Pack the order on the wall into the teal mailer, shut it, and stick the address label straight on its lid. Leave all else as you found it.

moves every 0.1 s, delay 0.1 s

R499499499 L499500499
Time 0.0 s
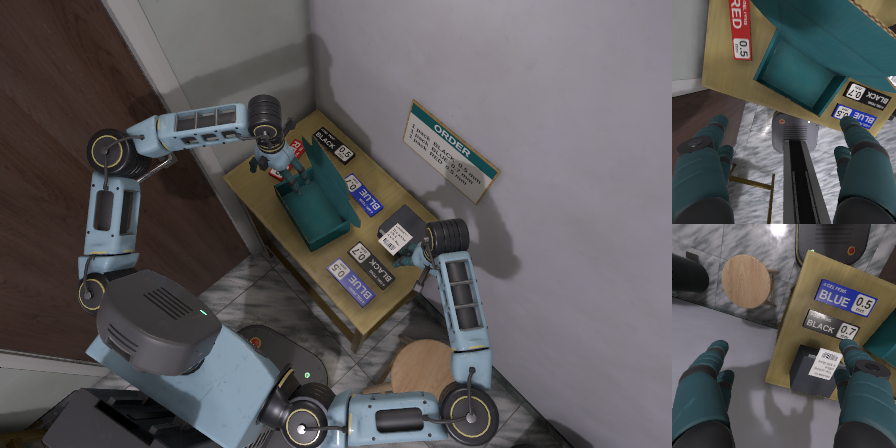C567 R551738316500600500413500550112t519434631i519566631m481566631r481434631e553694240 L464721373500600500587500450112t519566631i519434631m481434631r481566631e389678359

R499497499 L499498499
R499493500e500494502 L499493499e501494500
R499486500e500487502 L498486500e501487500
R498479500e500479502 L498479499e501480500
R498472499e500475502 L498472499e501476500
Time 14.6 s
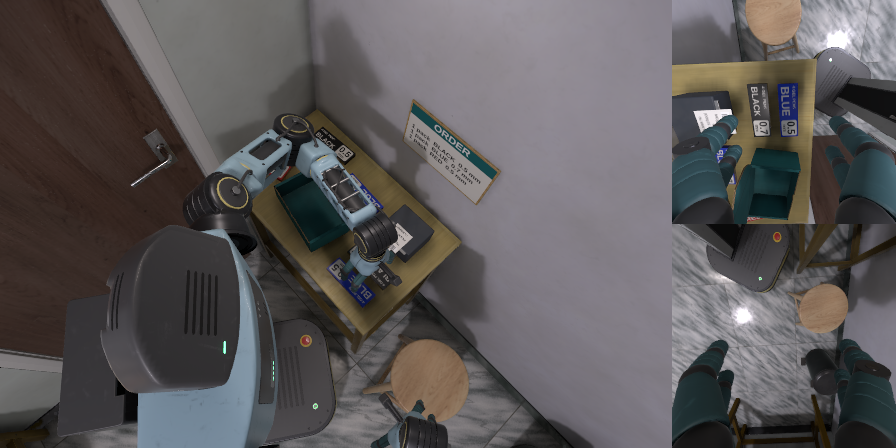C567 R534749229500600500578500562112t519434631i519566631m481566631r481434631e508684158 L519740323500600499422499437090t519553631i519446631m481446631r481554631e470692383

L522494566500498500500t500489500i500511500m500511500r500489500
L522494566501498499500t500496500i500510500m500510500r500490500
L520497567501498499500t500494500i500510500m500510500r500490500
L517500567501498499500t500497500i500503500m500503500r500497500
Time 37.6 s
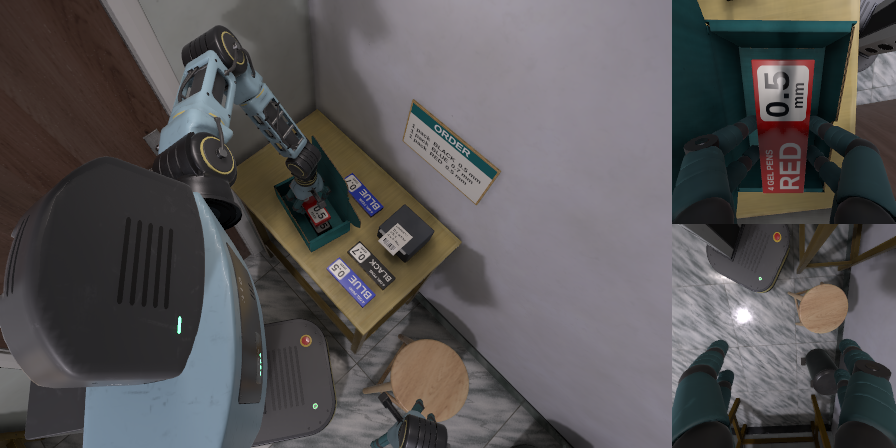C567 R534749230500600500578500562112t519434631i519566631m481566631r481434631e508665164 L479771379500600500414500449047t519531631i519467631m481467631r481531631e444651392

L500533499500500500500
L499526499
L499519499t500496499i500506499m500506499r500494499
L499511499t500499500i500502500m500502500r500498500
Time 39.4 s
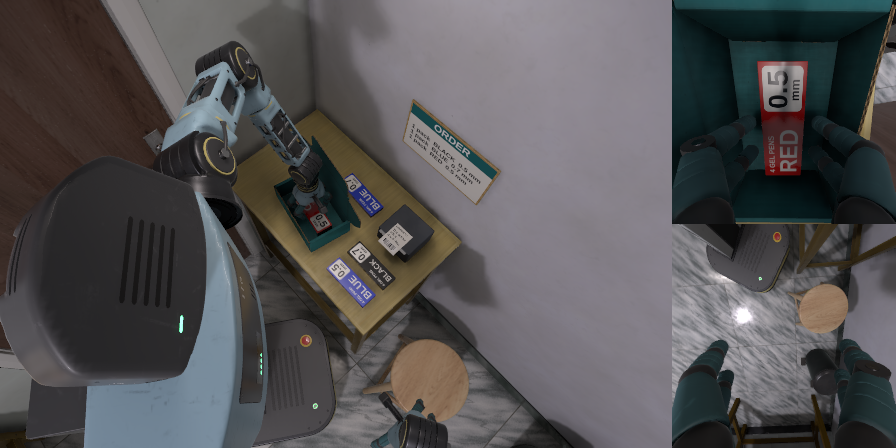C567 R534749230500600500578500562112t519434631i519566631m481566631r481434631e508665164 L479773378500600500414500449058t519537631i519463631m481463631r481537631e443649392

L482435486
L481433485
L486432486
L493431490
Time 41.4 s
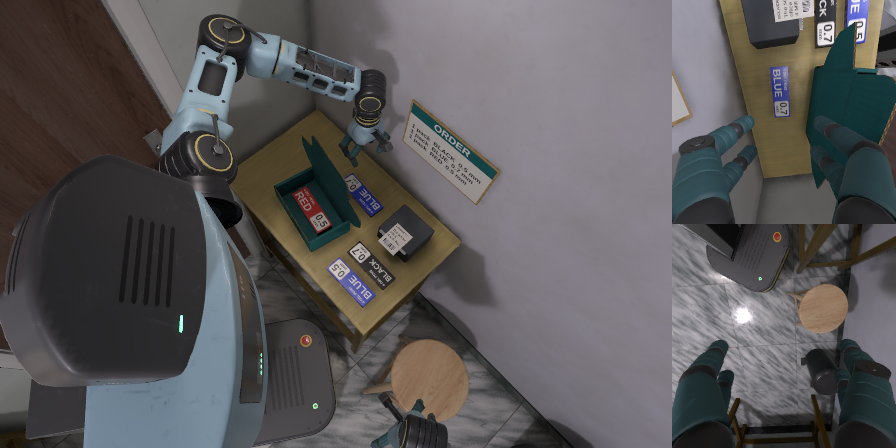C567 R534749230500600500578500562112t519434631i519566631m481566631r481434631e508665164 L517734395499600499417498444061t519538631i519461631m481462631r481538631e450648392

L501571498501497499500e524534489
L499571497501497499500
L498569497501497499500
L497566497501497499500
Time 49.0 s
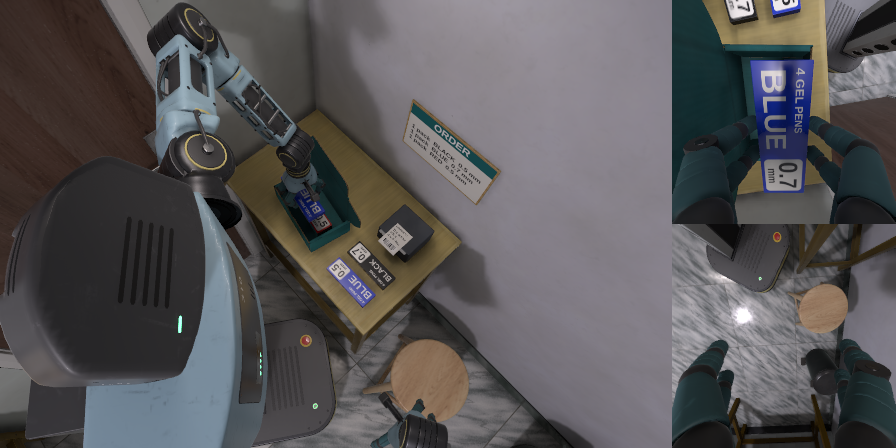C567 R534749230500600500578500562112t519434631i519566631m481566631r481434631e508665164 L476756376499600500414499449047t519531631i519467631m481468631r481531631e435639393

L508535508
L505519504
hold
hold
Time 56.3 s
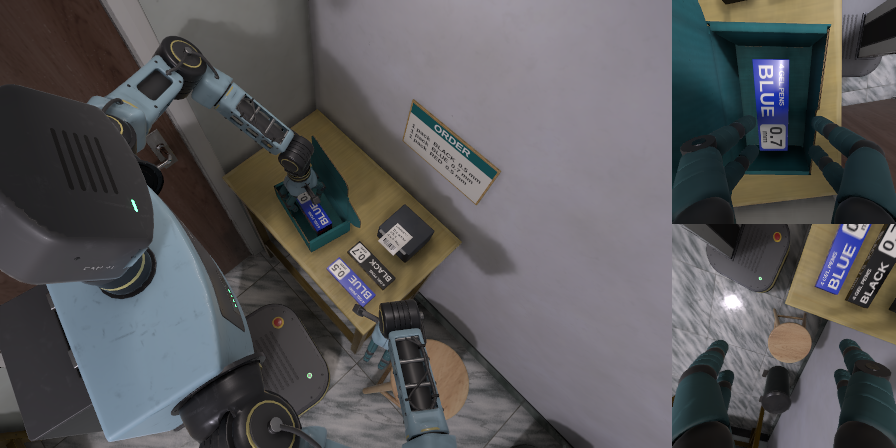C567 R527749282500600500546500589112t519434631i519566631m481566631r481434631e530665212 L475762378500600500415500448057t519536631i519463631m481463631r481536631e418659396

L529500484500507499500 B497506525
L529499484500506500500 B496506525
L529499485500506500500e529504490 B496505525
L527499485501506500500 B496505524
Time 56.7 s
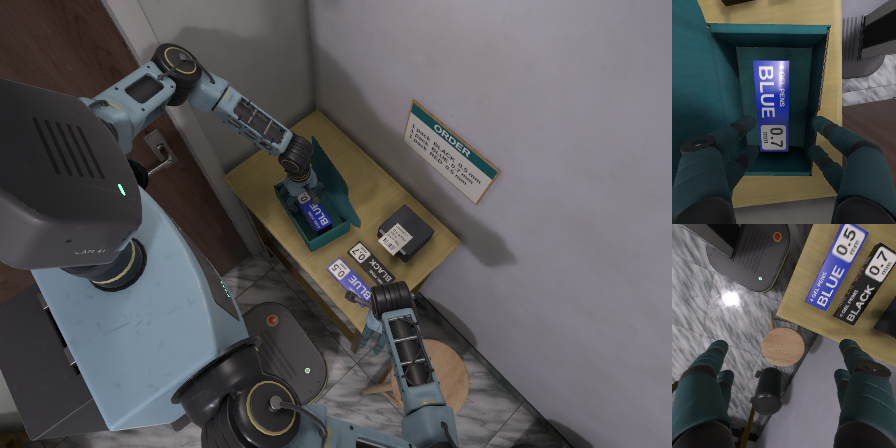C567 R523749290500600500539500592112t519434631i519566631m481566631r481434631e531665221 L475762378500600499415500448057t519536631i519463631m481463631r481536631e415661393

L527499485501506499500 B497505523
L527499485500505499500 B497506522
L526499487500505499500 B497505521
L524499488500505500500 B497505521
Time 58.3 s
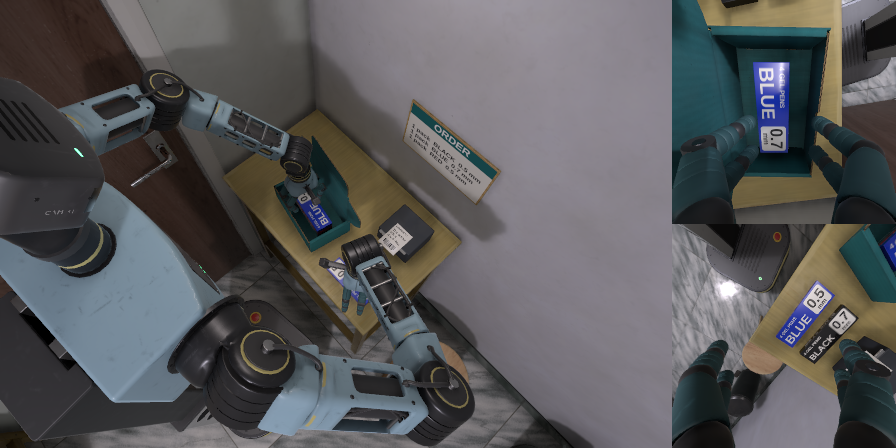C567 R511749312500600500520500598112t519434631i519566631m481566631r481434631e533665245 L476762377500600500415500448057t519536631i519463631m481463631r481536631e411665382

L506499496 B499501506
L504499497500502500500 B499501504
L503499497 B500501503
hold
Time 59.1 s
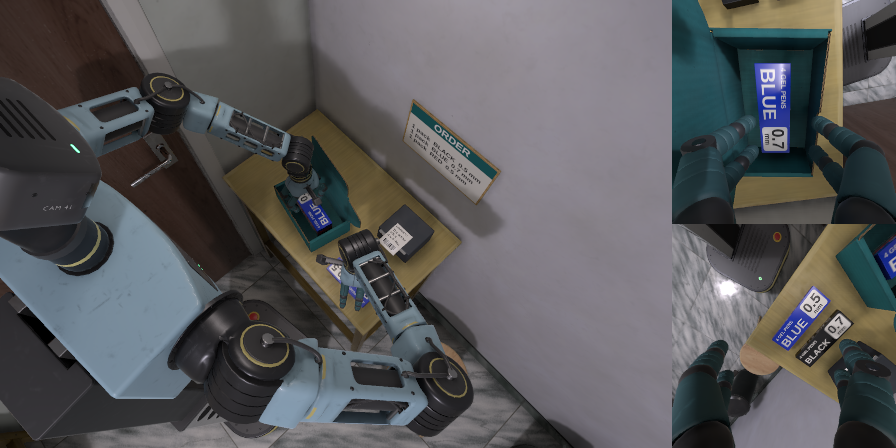C567 R510749314500600500519500598112t519434631i519566631m481566631r481434631e532665247 L476762377500600500414500449057t519536631i519463631m481463631r481536631e411666381

hold
hold
Le494511496
L499499499e488523491
Le483533486
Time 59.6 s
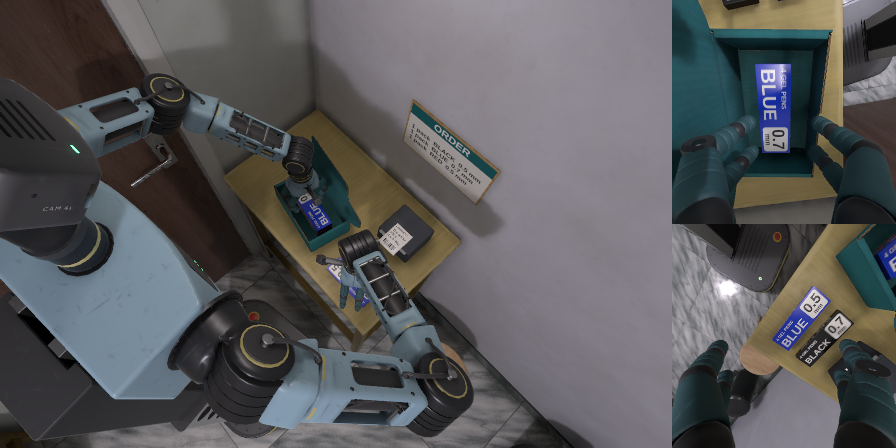C567 R510749314500600500519500598112t519434631i519566631m481566631r481434631e532665247 L477762377500600500414500449057t519536631i519463631m481463631r481536631e410668380

Le483536481
L498500500e486536477
Le489535473
Le492533469
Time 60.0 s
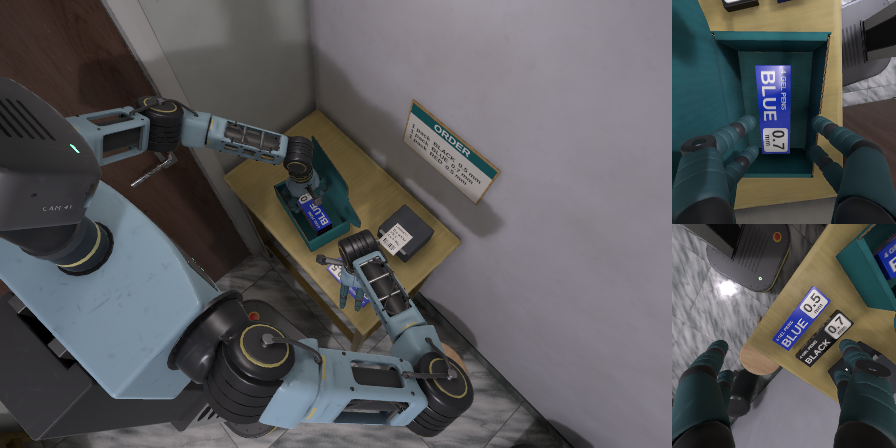C567 R509749314500600500519500598112t519434631i519566631m481566631r481434631e532665247 L476761377500600499414500449057t519536631i519463631m481463631r481536631e404680373

L499500500e495531466
Le499528463
L498500500e503525460
Le506521458
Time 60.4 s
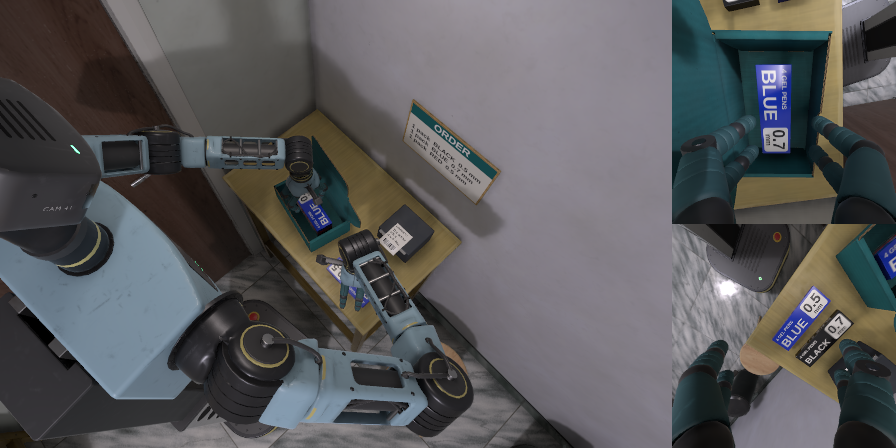C567 R509749314500600500519500598112t519434631i519566631m481566631r481434631e533665247 L477761377500600499414500449057t519536631i519463631m481463631r481536631e403690362

Le510517457
Le513512458
L499500499
hold
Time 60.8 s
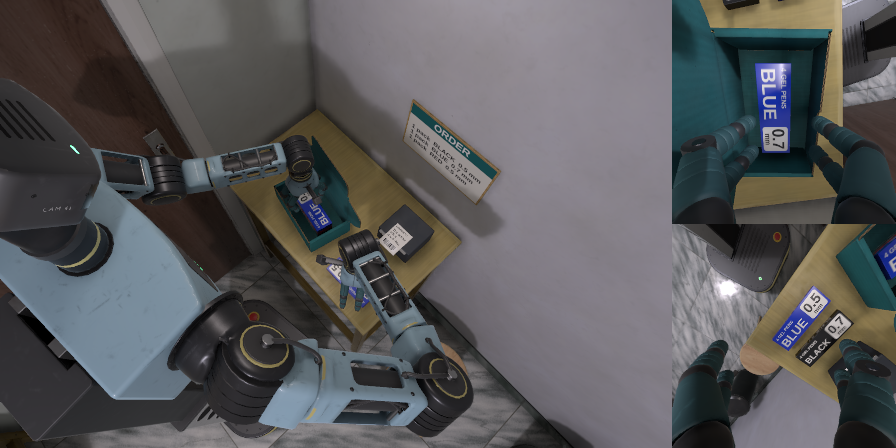C567 R510749314500600500519500598112t519434631i519566631m481566631r481434631e532665247 L476762377500600499414500449057t519536631i519463631m481463631r481536631e406695349

hold
hold
hold
hold
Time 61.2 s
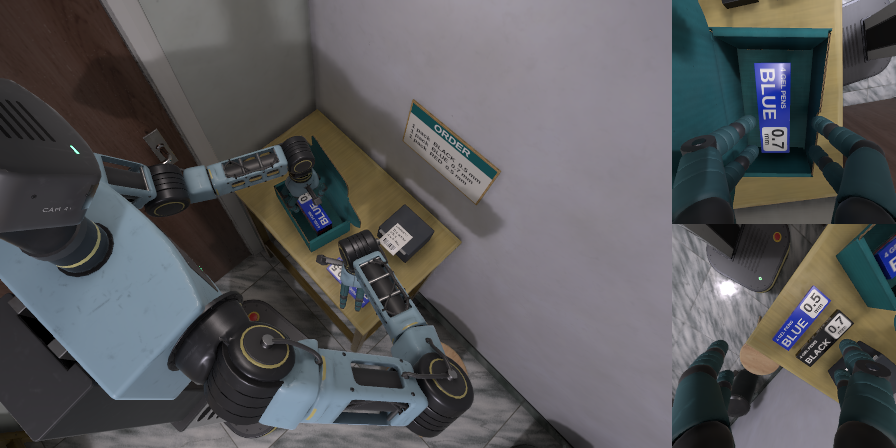C567 R510749314500600500519500598112t519434631i519566631m481566631r481434631e532665247 L476762377500600500414500449057t519536631i519463631m481463631r481536631e406695348

Le503500497
R499501500
R499505500e500506501 L499498499e501506498
R499511500e500512501 Le499512500
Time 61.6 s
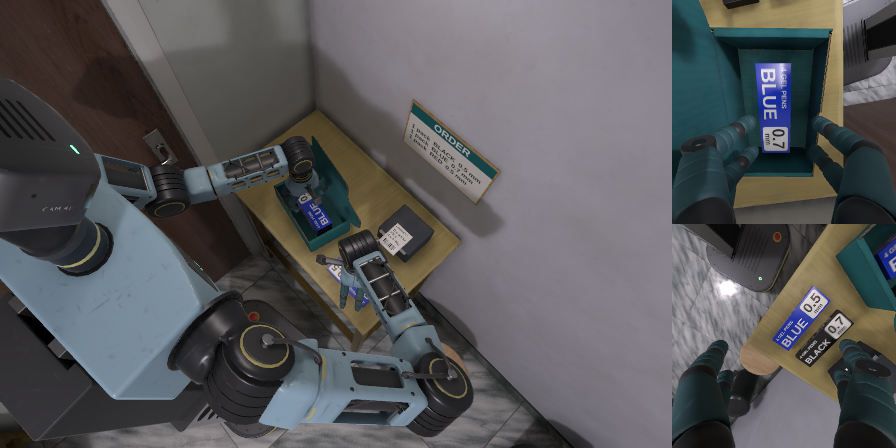C567 R510749314500600500519500598112t519434631i519566631m481566631r481434631e532665247 L476762377500600500414500449057t519536631i519463631m481463631r481536631e406695347

R498516500e500517500 Le498518501
R498519500e500521500 Le499521501
R498521500e500523500 Le500523501
R499523499e500524500 Le500524501
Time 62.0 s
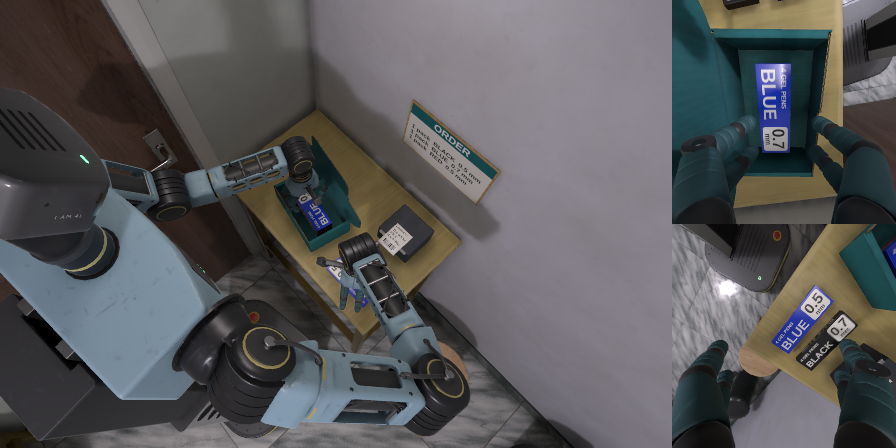C567 R510755314500600500519500598112t519434631i519566631m481566631r481434631e532672247 L476761377500600500414500449057t519536631i519463631m481463631r481536631e406702347

R499523499e500524501 L499500500e501523502
R499521499e500522501 Le501521502
R499518500e500519501 Le501518502
R499513500e500514501
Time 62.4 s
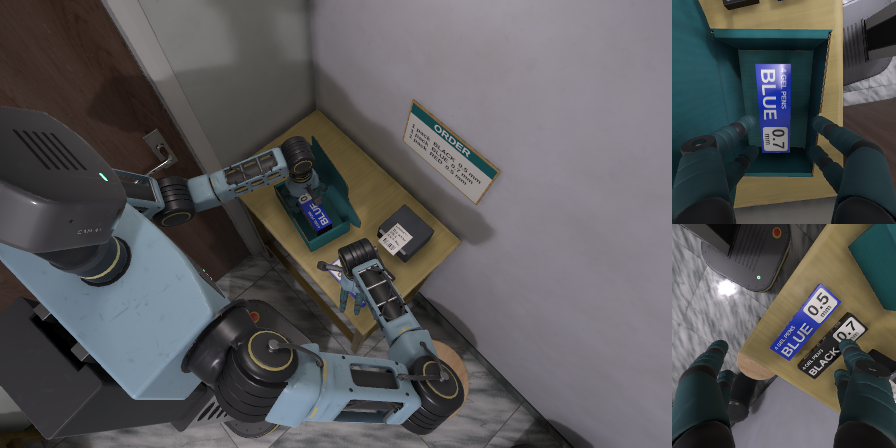C567 R510762314500600500519500598112t519434631i519566631m481566631r481434631e532679247 L476762377500600500414500449057t519536631i519463631m481463631r481536631e405709347

R499508500e500509501
hold
hold
hold
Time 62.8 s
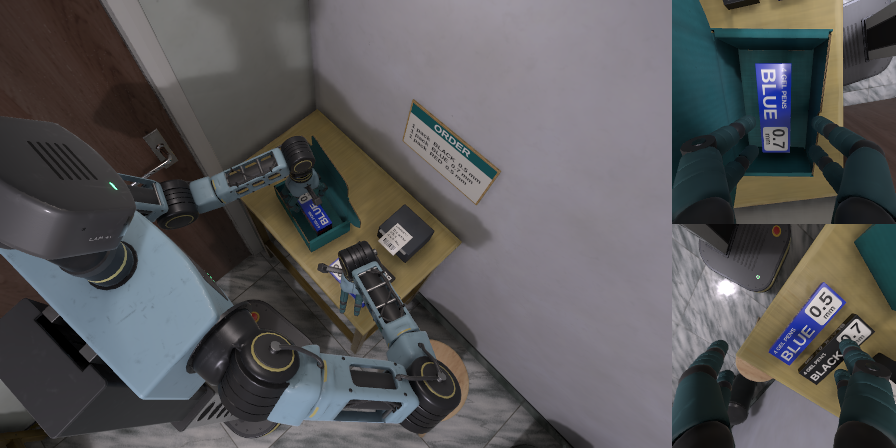C567 R510765314500600500519500598112t519434631i519566631m481566631r481434631e533681247 L476761377500600500414500449057t519536631i519463631m481463631r481536631e405711348

Rt500501500i500499500m500499500r500501500 Lt500499500i500501500m500501500r500499500
R498500501500501500500t500512500i500488500m500488500r500512500 L497494500501500498500t500488500i500512500m500512500r500488500
R496499503501502501500 L496486501503500496500
R494499506501504502500t500511500i500489500m500489500r500511500 L494472502505500492500t500488500i500512500m500512500r500488500
R492498510502506503500t500511499i500490499m500490499r500510499 L493459504507500488500t500488500i500513500m500513500r500487500
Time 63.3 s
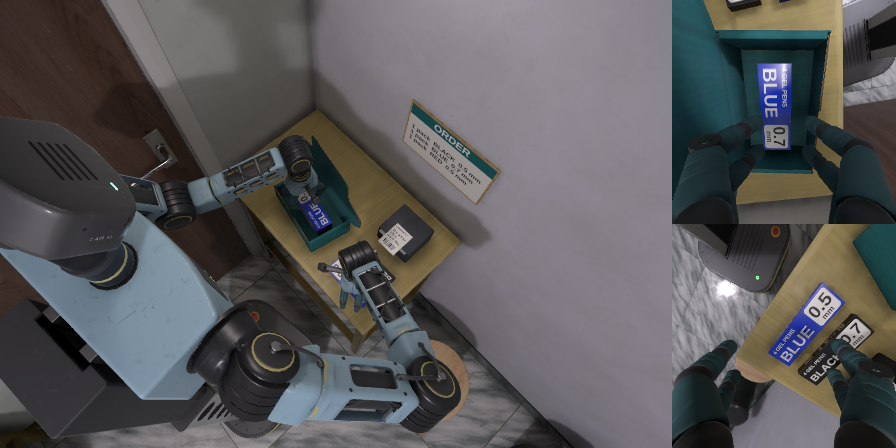C567 R509765315499600501521500598093t519446631i519555632m481555632r481445631e532682247 L476758378504600503414505449036t519525631i519473631m481474631r481526631e403713347

R490499513502508503500t500511500i500489500m500489500r500511500 L494448507509500485500t500498499i500504499m500504499r500496499
R489498515503509504500t500511500i500489500m500489500r500511500 L496442510510500483500t500494498i500509497m500509497r500491497
R489498517504510504500t500512500i500488500m500488500r500512500 L498439512511500482500t500499499i500502499m500502499r500498499
R489498517504510505500t500512500i500489500m500489500r500511500 L501439513511500482500t500495500i500507499m500507499r500493499
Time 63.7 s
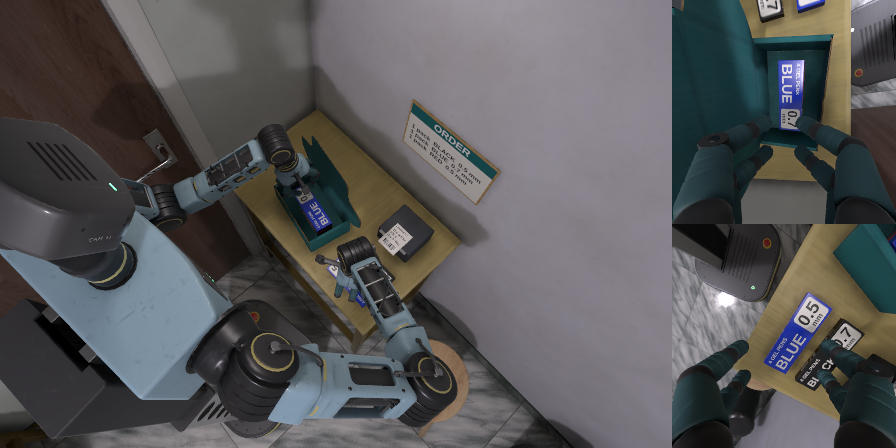C567 R506765319495600504530498595067t519459631i519543631m481543631r481457631e532683249 L475740381522597513417526451020t519518630i519482630m481482630r481518630e397715347

R489498517504510505500t500512500i500489500m500489500r500511500 L507441517511500482500t500495500i500507499m500507499r500493499
R489498517503510505500t500512500i500488500m500488500r500512500 L513446521511500482500t500498501i500501501m500501501r500499501
R488499517503510505500t500512500i500488500m500488500r500512500 L522459527510500483500t500499500i500501500m500501500r500499500
R488499517503511504500t500512500i500488500m500488500r500512500 L528473530509500485500t500502501i500498502m500497502r500503502
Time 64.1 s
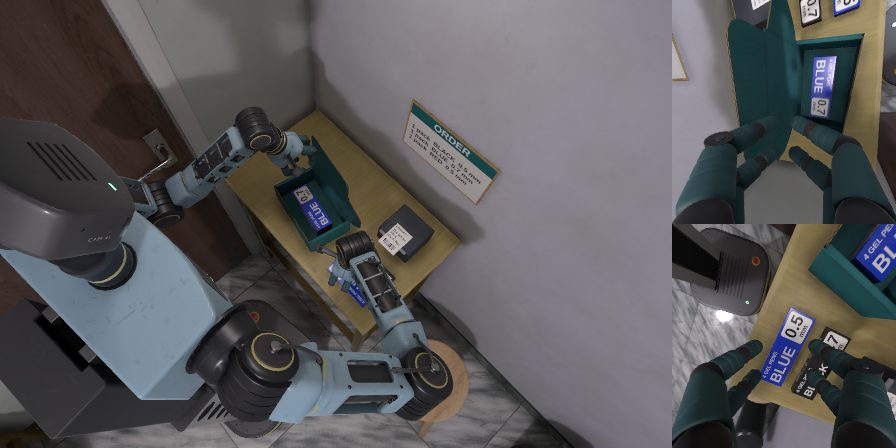C567 R503764325490599508541497591039t519474631i519530632m481530632r481470631e531685252 L479722387541588524424548455013t519515631i519486630m481486630r481514630e397714349

R488499517504511504500t500511500i500487500m500487500r500513500 L527487527507500489500m500498501r500502501
R489498517504511504500t500506500i500489500m500489500r500511500 L521494520506500492500
R489498516504510505500t500504500i500494500m500494500r500506500 L512498511i500499500
R488498516504510505500t500503499i500496499m500496499r500504499
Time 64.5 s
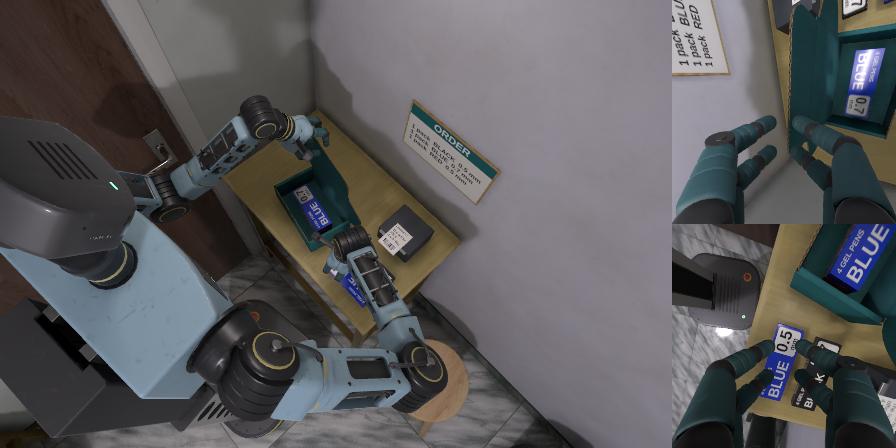C567 R499764331486598514552495585017t519484631i519517632m481517632r481483632e529688254 L488718395550582530430558459016t519516631i519484631m481484631r481516631e399712352

R488498516504510505500t500501500
R488499517504510505500i500498500m500498500r500502500 L499500500
R488499517503510505500i500499500m500499500
R489498517503511504500
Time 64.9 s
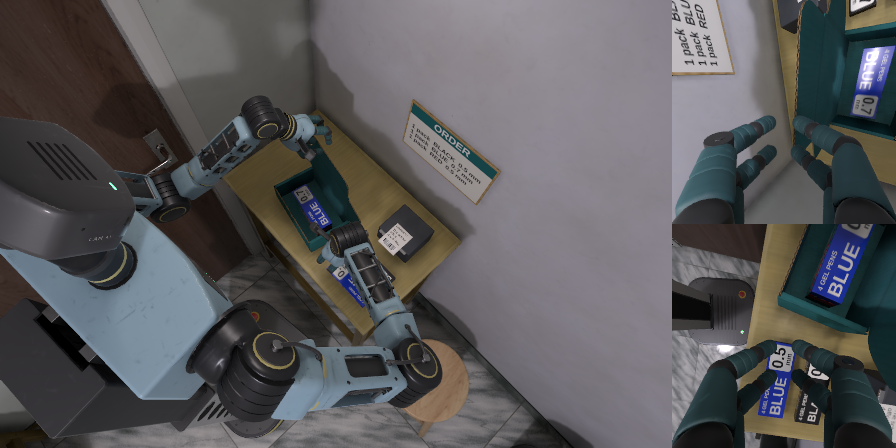C567 R495764337483597519562496578014t519485631i519515631m481515631r481485631e528690256 L488718395550581530430559459016t519516631i519484631m481484631r481516631e400712352

R488498517503511504500
R488498517504511504500
R488498517504510505500
R488498516504510505500e496505508
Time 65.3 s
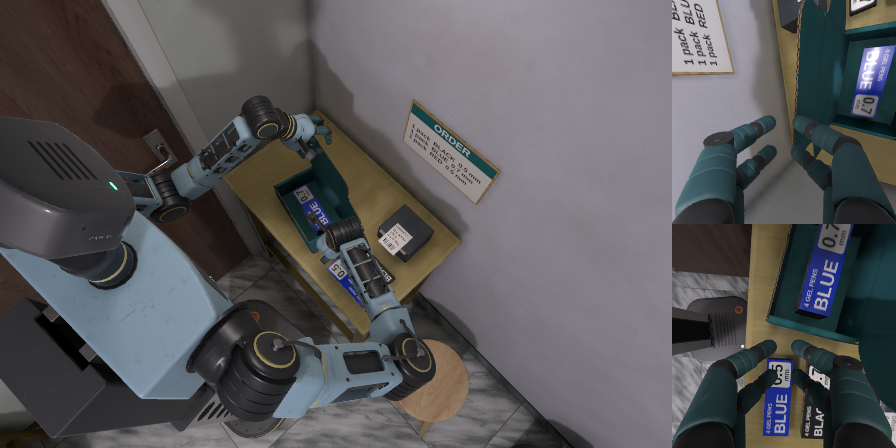C567 R492763343481595525571496570014t519485631i519515631m481515631r481485631e525693259 L488718395550581530430559459016t519516631i519484631m481484631r481516631e399712352

R489498516504510505500
R488499516504510505500
R489499517504511505500
R488499517503510505500
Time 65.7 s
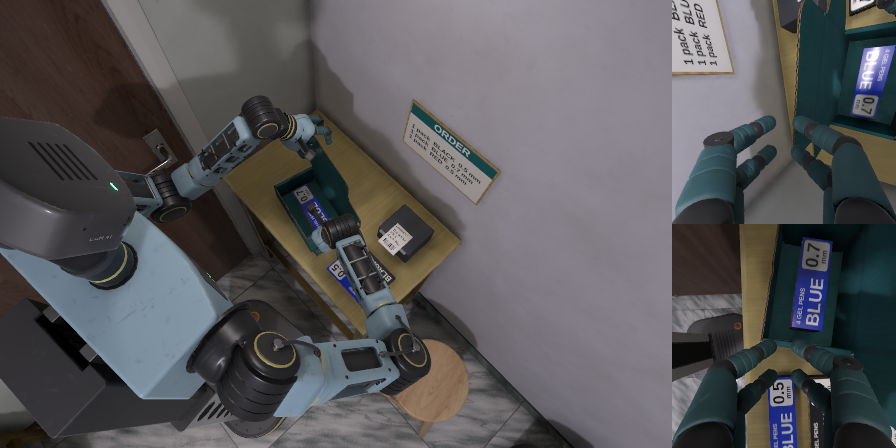C567 R488763349478592531579498561014t519485631i519515631m481515631r481485631e524694261 L488718395550581530430559459016t519516631i519484631m481484631r481516631e400712352

R489498515503510504500
R490498513503508503500
R493498509502507502500
R495499506502504502500
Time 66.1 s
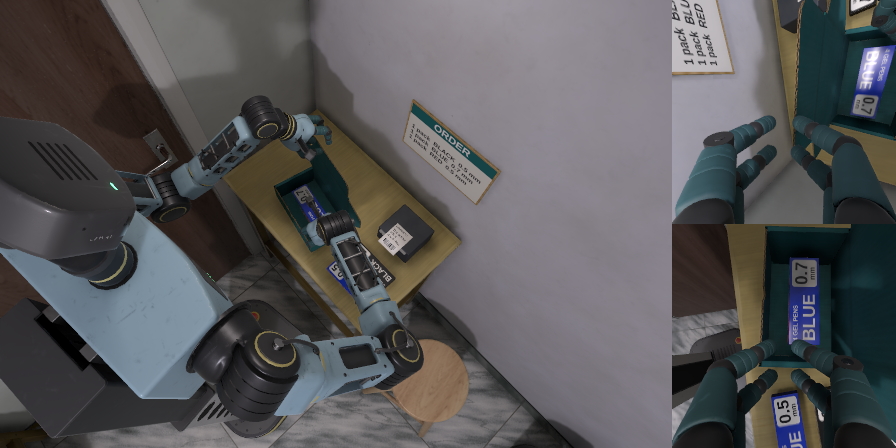C567 R485763354478591536585500553014t519485631i519515631m481515631r481485631e522697263 L488718396550581530430559459016t519516631i519484631m481484631r481516631e400712352

hold
hold
hold
hold
R498503501 L499505500
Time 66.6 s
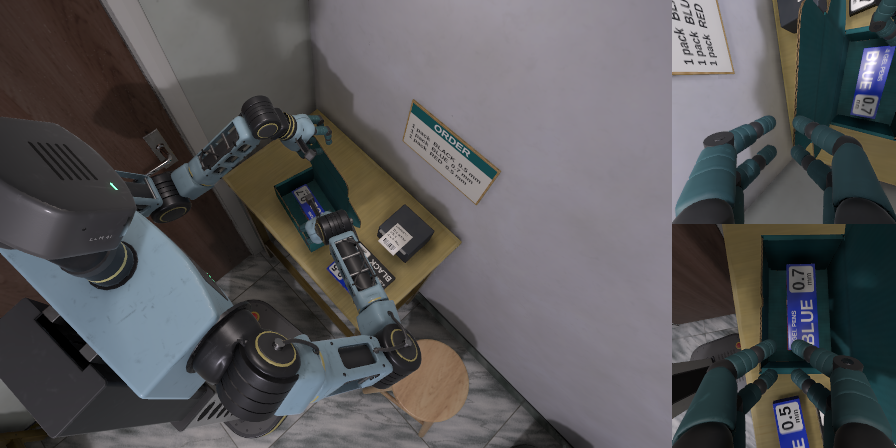C567 R485762355477590538586500551014t519485631i519515631m481515631r481485631e521697263 L488718395550581530430559459016t519516631i519484631m481484631r481516631e400712352

R498507502500501500500 L498511500
R498511501 L498518500499500500500
R499512500 L498520500t500495500i500505500m500505500r500495500
R499511499 L499517500
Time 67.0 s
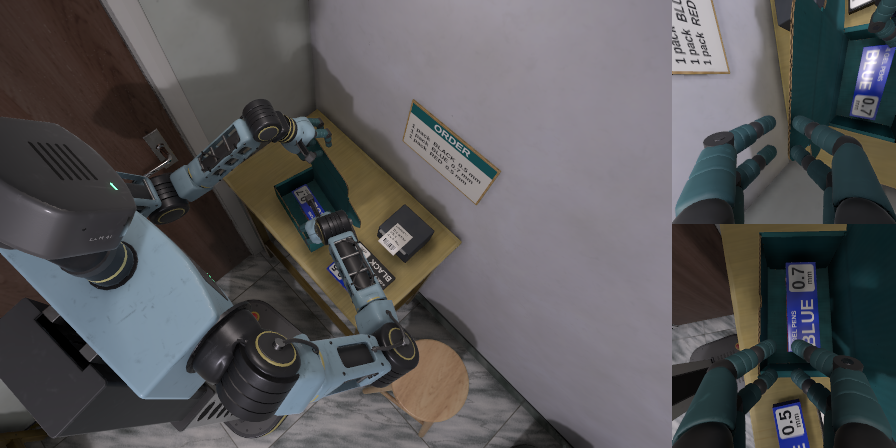C567 R484765355478590538586500551014t519485631i519515631m481515631r481485631e520698264 L488723396550581530430558458015t519516631i519484631m481485631r481515631e398713351

R499508500 L499511500500500499500t500495500m500505500r500495500
R499505500 L499505499501500498500t500495500i500505500m500505500r500495500
L498502499503500496500t500495500i500505500m500505500r500495500
L498501499505500493500t500499500i500501500m500501500r500499500
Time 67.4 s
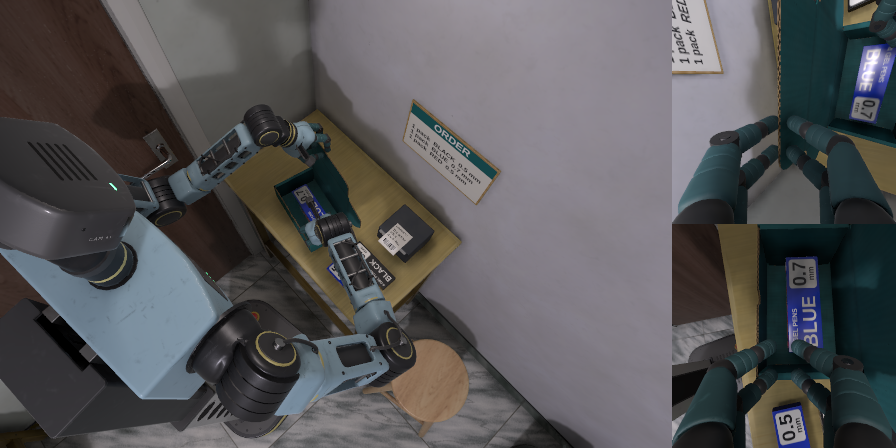C567 R484767355478590538586500550014t519485631i519515631m481515631r481485631e519699264 L488726396552580530431560459005t519510632i519489632m481489632r481510631e396714350

L498502499506500490500t500492496i500514493m500515493r500487494
L498503499508500487500t500483490i500527483m500528483r500475484
Rm500499500 L498503499509500486500t500477486i500536475m500536474r500466476
L498502499509500486500t500479487i500534476m500534475r500468477
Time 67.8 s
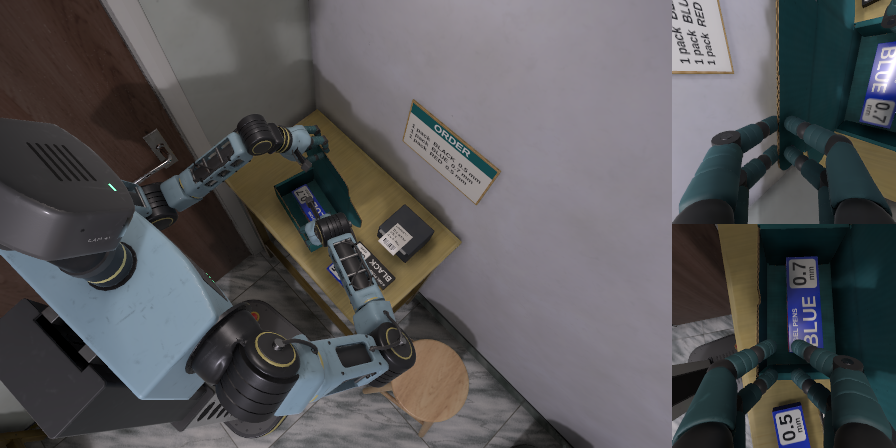C567 R484767355478590538586500550014t519485631i519515631m481516631r481485631e519699264 L488727396561570536439571464000t519507630i519491630m481491631r481507630e389717346

L497502498507500487500i500533477m500533476r500469478
Rr500499500 L489503494505500491500t500480488
L480504489
L476508486502500497500
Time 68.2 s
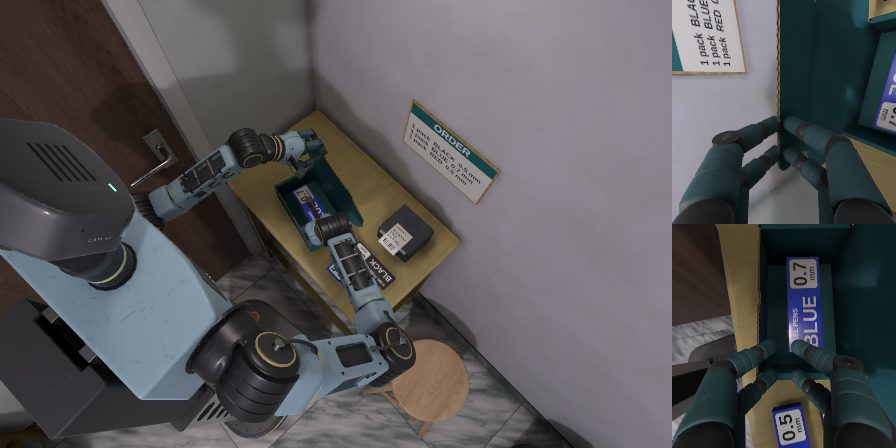C567 R484767355478590538586500550014t519485631i519515631m481515631r481485631e519699264 L485727394568561540447579469000t519507629i519492630m481492630r481507629e382718341

R499502499 L478512487502500497500
L481517489502500497500
L484522491502500497500
L488527493502500496500
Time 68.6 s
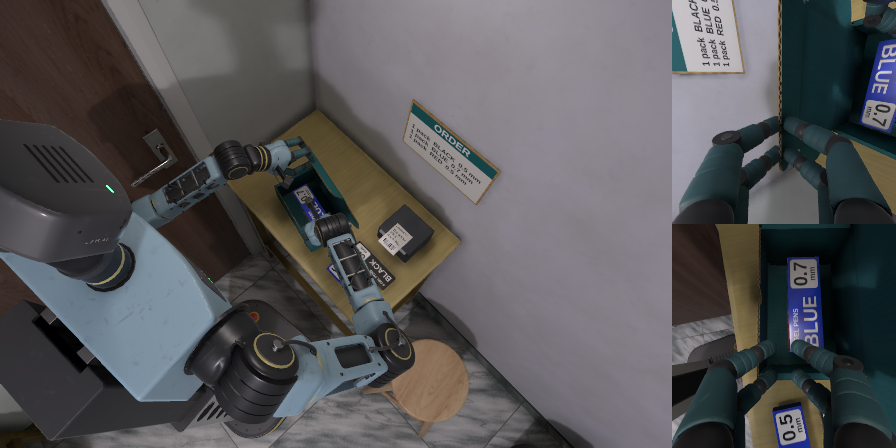C567 R484767355478590538586500551014t519485631i519515631m481515631r481485631e519699264 L478731390571558541450582471000t519506629i519493629m481493629r481506629e372719336

L491528495503500495500t500481489i500529480m500530479r500470479
L494527497503500494500
L496524498503500495500t500480488i500526483m500528482r500468478
L498517499
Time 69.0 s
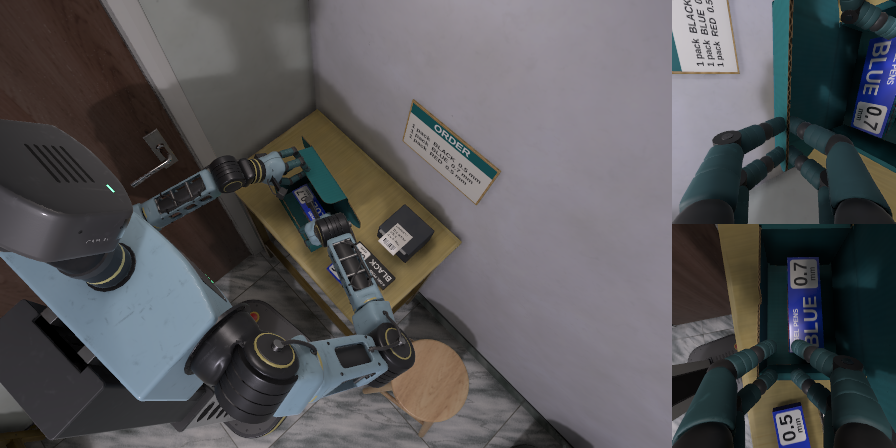C567 R484767355478590538586500551014t519485631i519515631m481515631r481485631e519699264 L476738389574551543456586474000t519508630i519496627m481496627r481508630e367718332

L498511500t500478487i500524485m500526484r500467476
L499506500
Rm500499501
Li500523486m500525485r500466474
